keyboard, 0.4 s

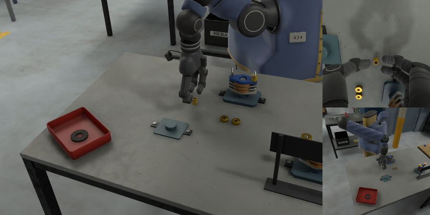R 45 743 1057, 1 100 0, 42 -1 91, 25, tips 0 -25 159, 15 23 160, -15 23 160. Base. Camera 773, -5 59 80, 100 8 0

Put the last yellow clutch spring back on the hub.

> f13 s1
